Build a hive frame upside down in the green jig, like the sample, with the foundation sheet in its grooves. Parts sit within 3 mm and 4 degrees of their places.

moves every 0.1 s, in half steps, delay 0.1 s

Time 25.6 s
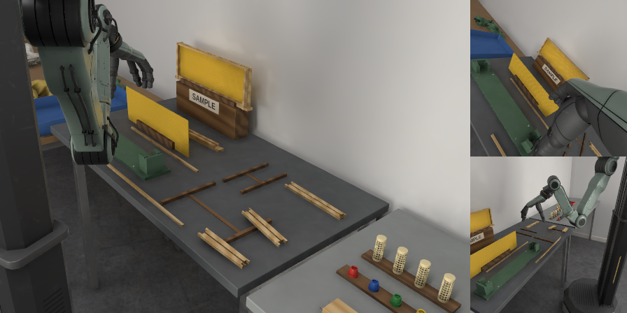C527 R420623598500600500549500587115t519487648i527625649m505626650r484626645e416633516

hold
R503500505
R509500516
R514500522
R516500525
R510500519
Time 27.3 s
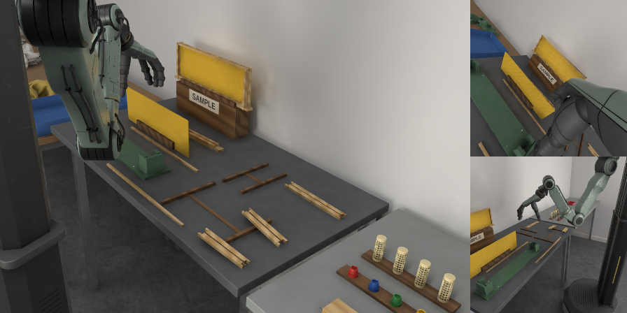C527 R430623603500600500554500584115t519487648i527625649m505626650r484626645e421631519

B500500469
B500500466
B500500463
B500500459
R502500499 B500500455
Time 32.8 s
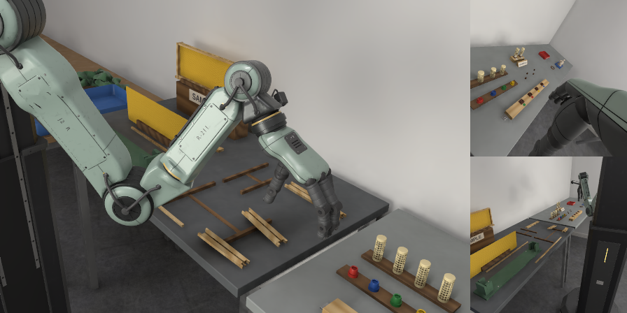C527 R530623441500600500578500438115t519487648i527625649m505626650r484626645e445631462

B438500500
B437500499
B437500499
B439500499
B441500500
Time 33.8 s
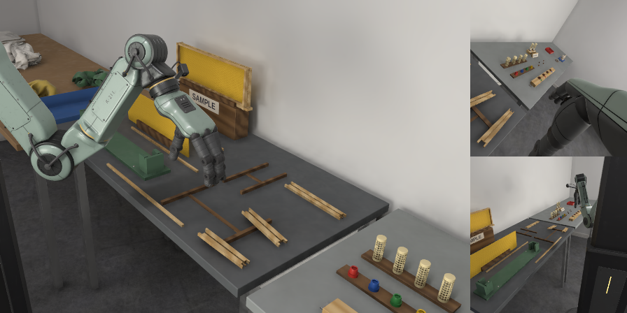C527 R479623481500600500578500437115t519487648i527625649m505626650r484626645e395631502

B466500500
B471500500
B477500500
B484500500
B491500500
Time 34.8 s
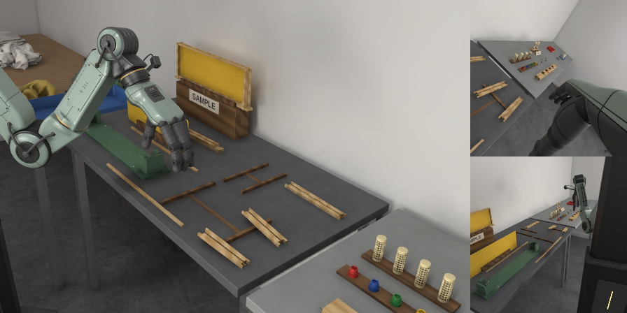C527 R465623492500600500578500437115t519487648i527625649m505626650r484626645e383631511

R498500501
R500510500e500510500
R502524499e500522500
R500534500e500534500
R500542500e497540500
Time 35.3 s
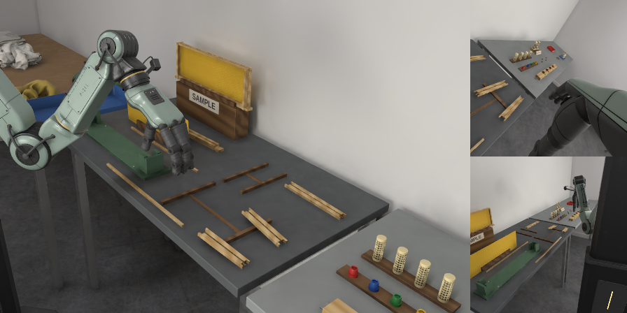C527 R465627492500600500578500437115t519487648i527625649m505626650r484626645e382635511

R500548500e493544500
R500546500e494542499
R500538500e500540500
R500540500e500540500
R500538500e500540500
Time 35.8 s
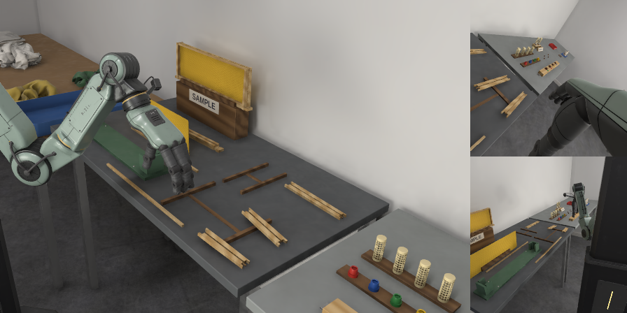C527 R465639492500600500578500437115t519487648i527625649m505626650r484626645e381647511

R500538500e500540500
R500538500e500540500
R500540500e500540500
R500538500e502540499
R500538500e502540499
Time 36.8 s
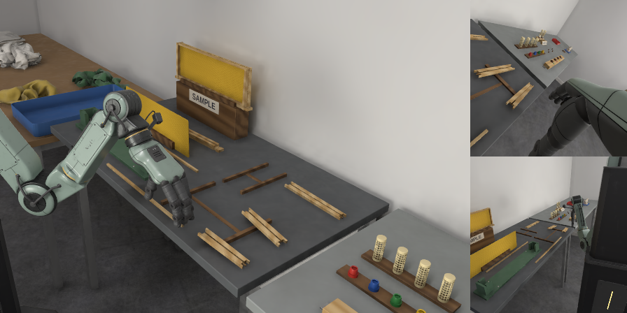C527 R465662492500600500578500437115t519487648i527625649m505626650r484626645e382669511

hold
hold
hold
hold
hold
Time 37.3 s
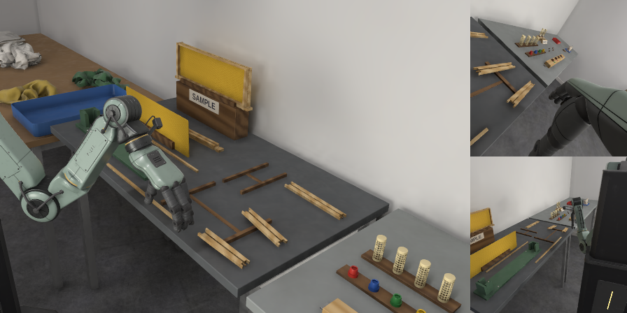C527 R465663492500600500578500437115t519487648i527625649m505626650r484626645e383671511

R504498522500496500500t500503501i500497501m500497500r500497500
R508494550500490500500t500507501i500493501m500493500r500493500
R511490580499484498500t500510501i500490501m500490500r500490500
R512488602499482498500t500511500i500490500m500489500r500489500
R513486616499478498500t500510500i500490500m500489500r500489500
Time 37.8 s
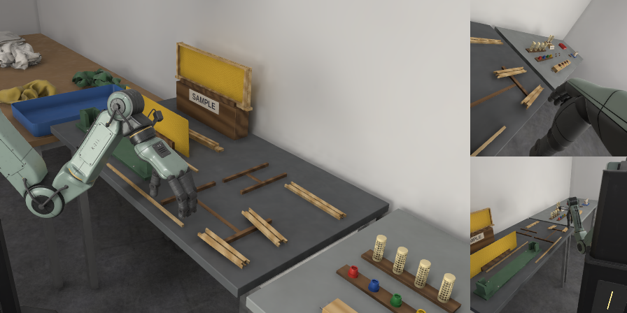C527 R467661508501600499584499446099t520497649i527614650m505616650r484616645e384670518

R513486623500476497500t500510500i500490500m500489500r500489500
R510484626500476497500t500511500i500490500m500489500r500489500
R507482625502476499500t500511500i500490500m500489500r500489500
R506482626502476499500t500511500i500490500m500489500r500489500
R505482625501476502500t500510500i500490500m500489500r500489500
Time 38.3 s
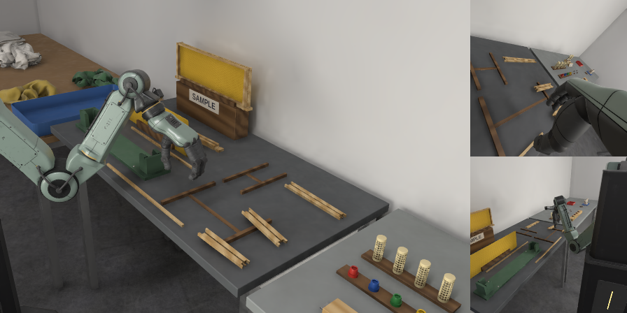C527 R470657543502600499594497467066t520513649i527599650m505599650r484599645e387666533

R503480623501476502500t500510500i500489500m500489500r500489500
R502480624503476500500t500509500i500495500m500495500r500495500
R500482626503478500500t500502500i500495500m500495500r500496500
R497482625501478502500t500502500i500497500r500498500
R497482625501476502500i500496500m500499500
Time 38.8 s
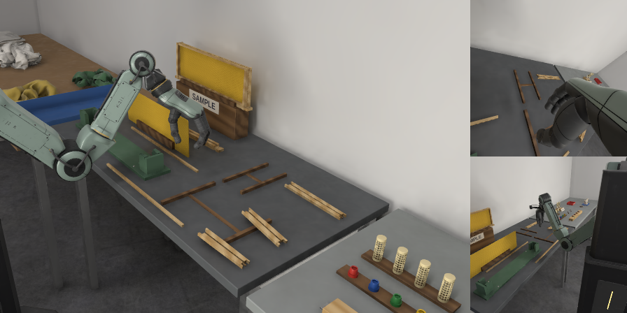C527 R470651579501600499599499488046t520523649i527588650m505588650r484588645e390658549

R496482626501476502500t501510498i500493498m500497499
R495484625501476502500t500502500i500500499m500499500
R493486626503476500500
R492490624503476500500
R490494626503474500500i500501501m500501500
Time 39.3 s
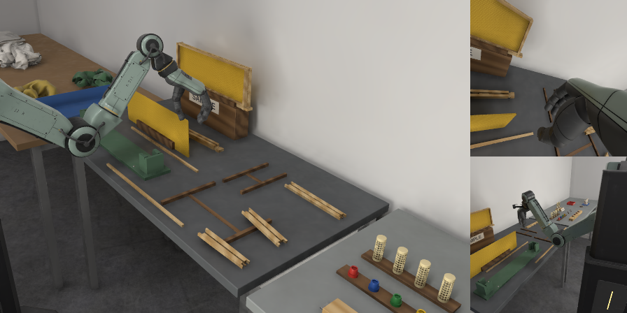C527 R468647614499600499599501512041t520526649i527586649m505586650r484588645e391648566

R487500625503474500500
R485506625503474500500
R481518623503474500500
R477528621503472500500
R471542613502472499500
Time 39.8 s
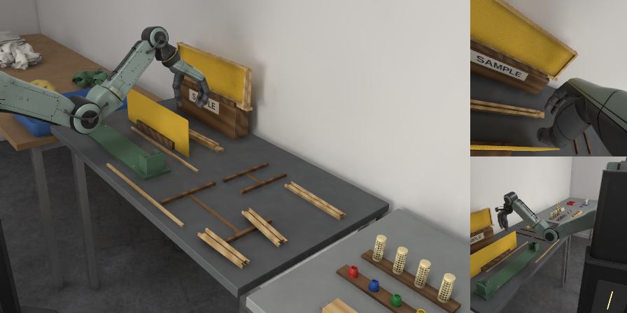C527 R463651649497600499593503537042t520526649i527587650m505587650r484588645e389636580

R469554607503472498500
R464568601503470498500
R464576591503470498500
R464580578505470496500
R470578563506472498500
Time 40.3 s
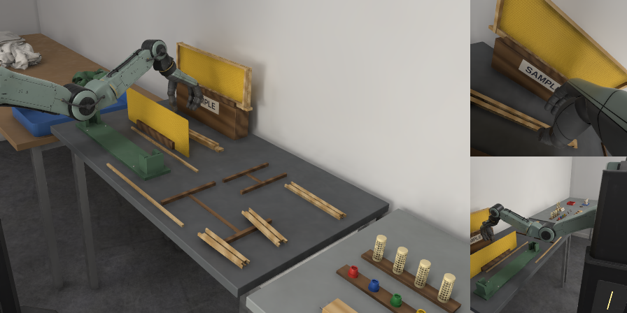C527 R453669676499600498579501562042t520526649i527587650m505587650r484588645e383632587

R484566538504480499500
R494550515503488498500
R500528503
hold
hold
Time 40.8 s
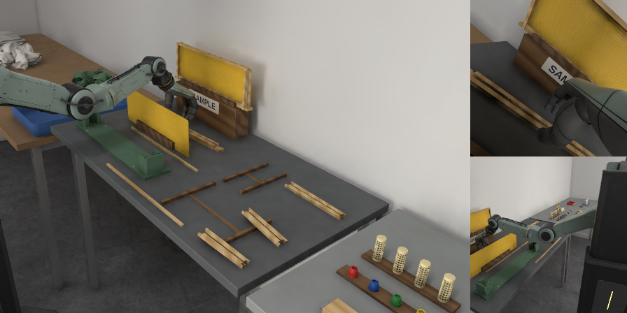C527 R451680682501600500571500570042t520526649i527587650m505587650r484587645e382632588

hold
hold
hold
R503512500
R507524502
R507526502
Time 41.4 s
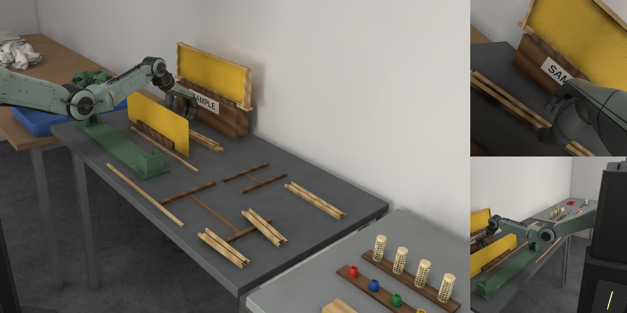C527 R451682682500600500572500570042t520526649i527587650m505587650r484587645e383632588

R503526500
R500526500
R499524498
R500516500
R500510500
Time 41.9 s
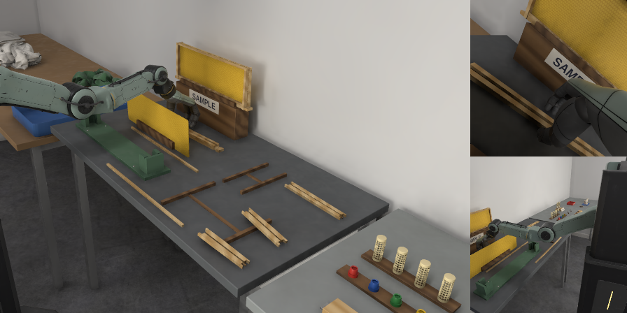C527 R452689682500600500572500570042t520526649i527587650m505587650r484587645e383632588

hold
hold
R499500498t500502500i500497500m500498500r500498500
R500502500t500506500i500494500m500495500r500495500
R500502500i500494500r500495500
Rt500505500i500494500m500495500r500495500
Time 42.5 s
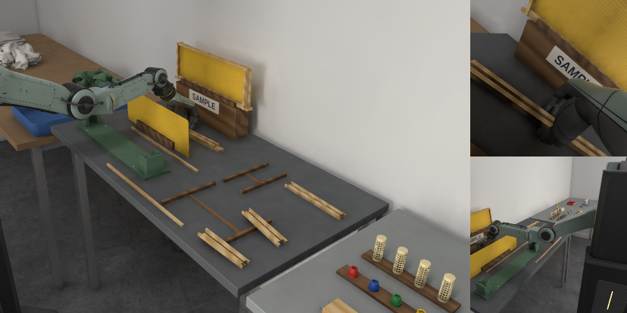C527 R452690682501600500572499570036t520529649i527583650m505584650r484584645e383632588

Rt500505500i500494500m500495500r500495500
Rt500505500i500494500m500495500r500495500
Rt500505500i500494500m500495500r500495500
Rt500500499i500498499m500495500r500495500
Ri500499499m500495500r500495500
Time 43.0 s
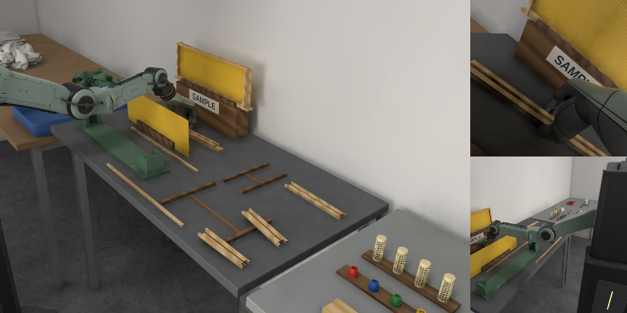C527 R452690682501600500572500570024t520533649i527576651m505577650r484577645e383632588

R500500500t500507499i500495499m500499500r500494500
R500486500t501518496i500490498m500499499r500499499
R500470500t502528493i500485496m500497498r500497499
R500458500t502529491i499483494m500494497r500496499
R499454498i499482494m500493497r500497499
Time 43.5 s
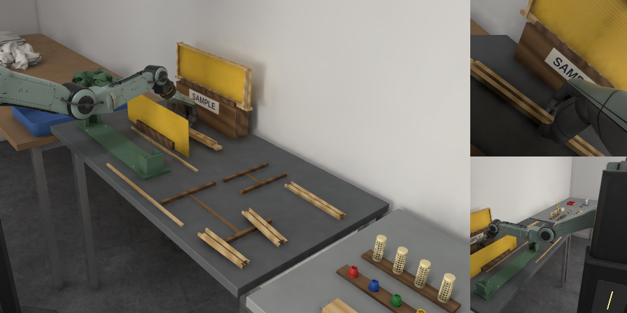C527 R452686682501600500572500570022t520535649i528575651m505575650r484574646e383632588

R500456500r501496499
R500464500r501496499
R500478500
hold
hold
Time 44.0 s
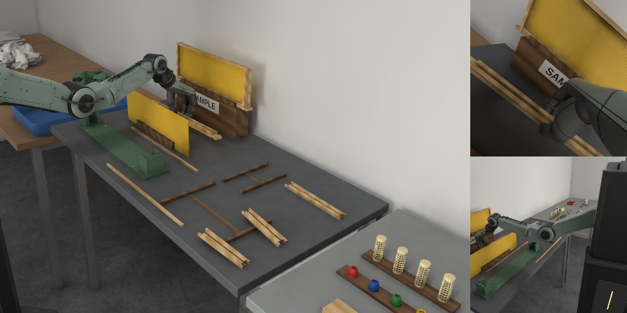C527 R452678682501600500572499570021t520535649i527575651m505575649r484573646e383631588

hold
R491478494500500503500
R483454488
R474430479
R465414471498502501500
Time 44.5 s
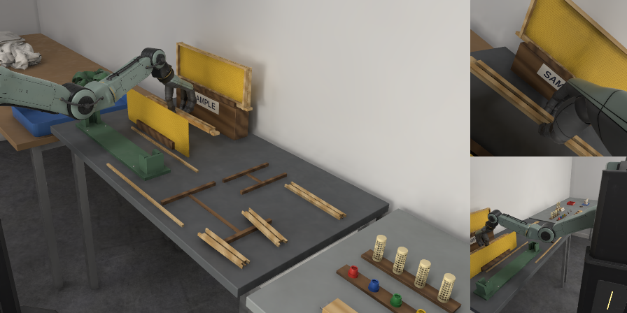C527 R448668680500600500572500570021t520535649i527575651m505575649r484573646e382633587

R459408466500502503500
R452412461
R444426452
R436442446498500504500
R427470437
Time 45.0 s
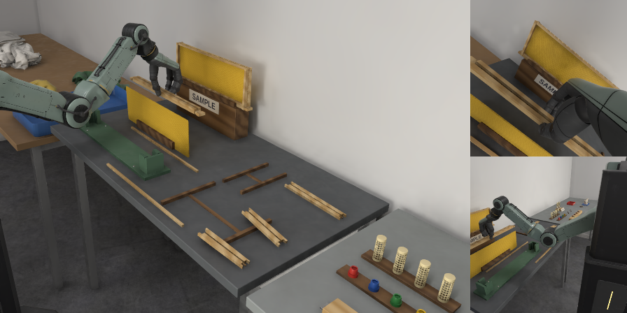C527 R434647668498600501572500569021t520535649i527575651m505575649r484573646e378640585

R421498432t500527491i500481493m501495498
R419524433
R420540435
R424550437
R428558439498500501500
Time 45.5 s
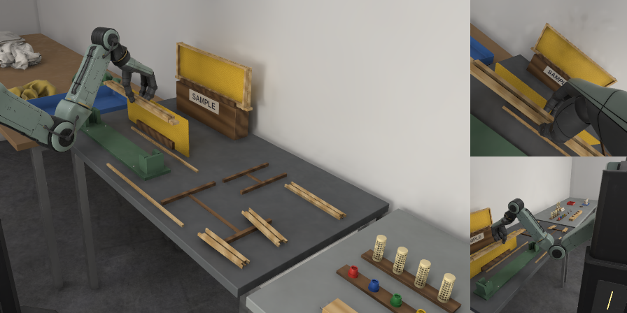C527 R413653650498600502572500569021t520534649i528575650m506575649r484574646e365659574

R433564445500500500500
R439566453
R461558469
R482548486
R494528495
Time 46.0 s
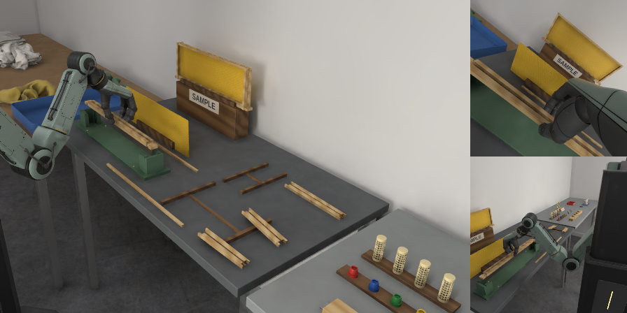C527 R400669640499600502572500569021t520534649i528575650m506575649r484574646e354672560

hold
hold
R498504501499502498500r500495498
R498510501498502497500
R500514500498502497500
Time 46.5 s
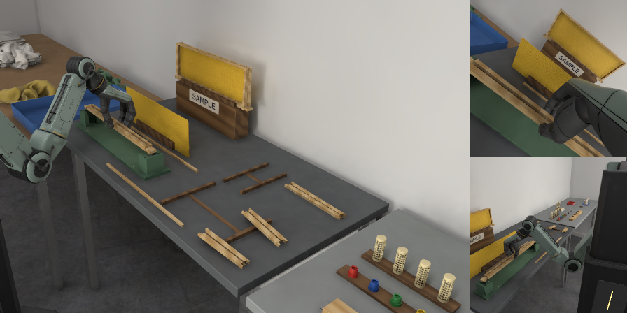C527 R400672640499600501573500568021t520534649i528575650m506575649r484573646e353673559

R500520500
R500526500
R500530500
R500534500
R499536498
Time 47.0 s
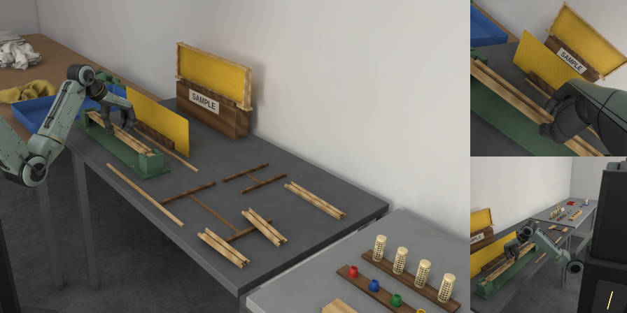C527 R400679640500600500573500568021t520534649i528574650m506575649r484573646e351675555

R499532498
R500526500
R500522500
R500516500
R500508500502500499500
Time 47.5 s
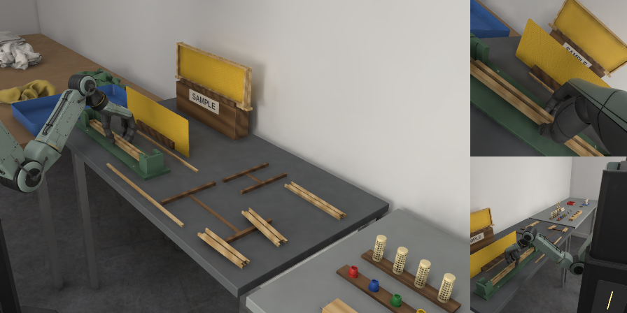C527 R400687640500600500573500568021t520534649i528575650m506575649r484573646e349677552

R499504498
hold
hold
hold
R500502500t500514496i499490497m500498499r500498499
Rt500499500i500499500m500499500r500499500
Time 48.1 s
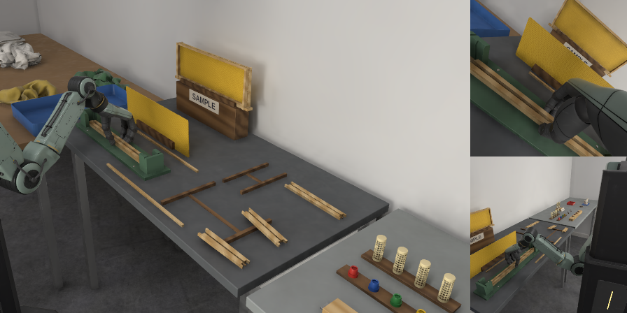C527 R400687640501600501573499568021t520534649i528575650m506575649r484573646e348677551

Ri500501500m500501500r500501500
R500498500
R500486500t500500499i500501500m500502500r500502500
R500472500i500501500
R500466500t500496500i500505500m500505500r500505500
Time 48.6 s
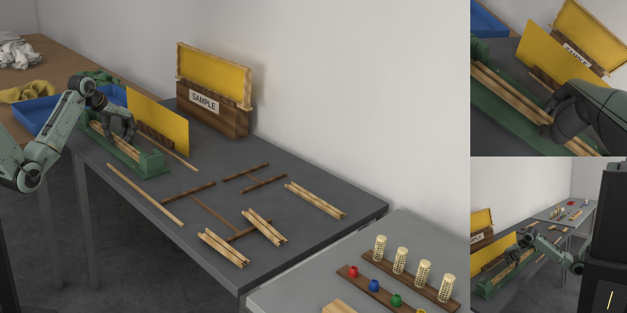C527 R400684640501600501573499568026t520532649i528577651m506577650r484575646e349676552

R500468500t500493500i500510499m500508500r500510500
R500480500t499494500m500508500r500510500
Rt499497500i500505500
hold
hold
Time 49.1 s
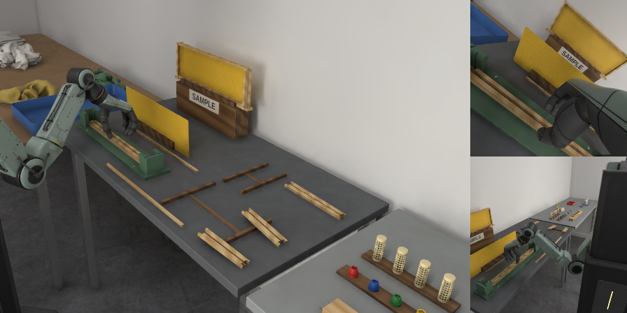C527 R400680640501600501573499568041t519526649i528586650m506586650r484586646e350675554

Rt500501500
Rt500497501i499505501m500495498r500499499
Rt500485502i497518502m500480485r501485492
Rt500471501i494527501m501469463r502468472
Rt500467498i493532497m502473452r503464449
Rt501476497i495522496m502487462r501478444
Rt500487497m501498477r501493467
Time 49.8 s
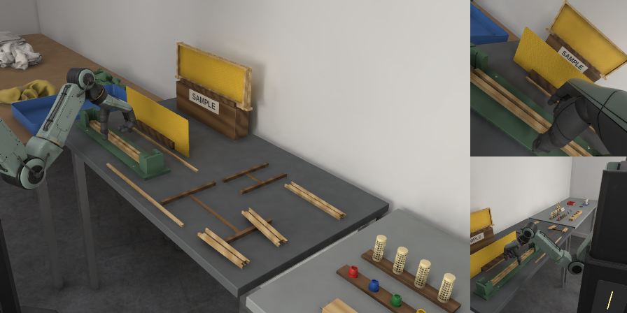C527 R400680640501600501573499568071t519495650i521618651m507553606r485549606e350675555

Rm501500489r501501486
Rm500500494r500501495
R503498498t500501500i500498500r500501496
R519494488498500504500t500505501i500495501
R537488476496500505500t500508501i500492501
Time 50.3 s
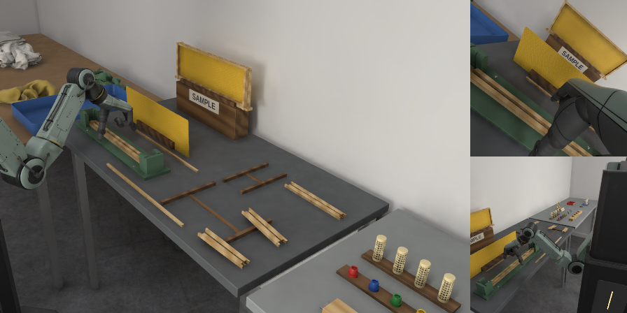C527 R400680639500600501573500568079t520488648i520621650m508552590r486548580e351675555

R561482461494500505500t500510501i500493500
R577480449494498505500t500511500i500495498
R582478440495498506500t500511500
R581480435495498506500t500510500i500496499
R578486431496498505500t500509499i499494500
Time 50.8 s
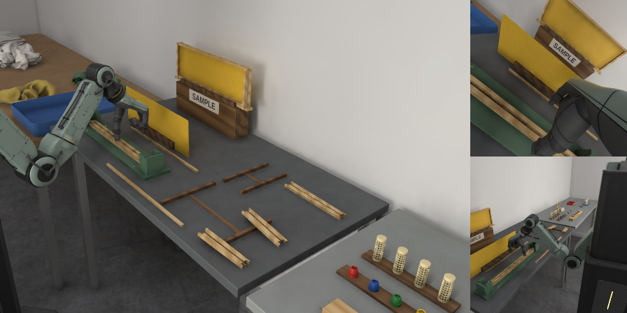C527 R419675626494600496572507569058t520504649i520609650m508552590r486548580e364671554

R577488426498500504500t500510493i499491497
R575492423497500502500t501511486i500489490
R571494421498498501500t502510483i502490485
R568498418t501504490i502491484
R566500415501500502500t501504492i501497492
